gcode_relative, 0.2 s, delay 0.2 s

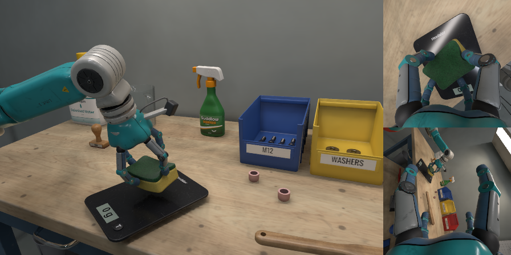R 361 -77 1192, -8 99 -7, 92 10 38, 126, tips 0 -73 123, 72 0 123, 0 72 123, -72 0 123. L 337 475 985, 28 13 -95, 58 -81 6, 74, tips 0 44 123, 39 0 123, 0 -43 124, -40 0 123. Camera 273 -27 1253, 29 89 -36, 94 -33 -6

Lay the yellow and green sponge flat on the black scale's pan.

T2 G91 G1 X1.2 Y1.2 Z-16.8 A-0.4 B1.4 C-0.5 S58.7
